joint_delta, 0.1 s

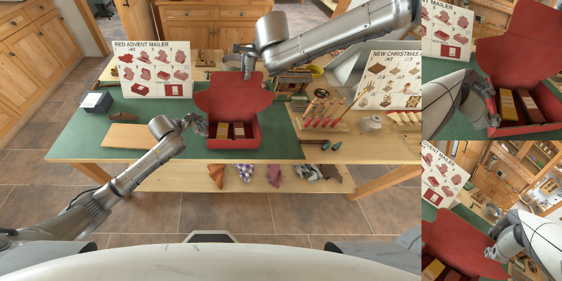R joints 109 53 -119 111 52 -47 102, 714 -140 1052, 7 0 -100, 100 0 7, 16, tips 16 34 134, 25 66 135, 6 66 136, -12 66 132. L joints 20 25 -40 113 19 -58 82, 599 24 854, 3 -72 -70, -98 -14 10, 45, tips 14 -20 134, 25 -81 135, 8 -80 134, -12 -82 131. Torso joints 740. Base. Head 0 54. Camera 123 1 1429, 58 0 -81, 0 -100 0

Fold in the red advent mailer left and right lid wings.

R488490498485506510494494t500502500i500498500m500498500r500499500 L497495492482498508494502t500500500i500500500m498495503r500500500 T499 B500500500
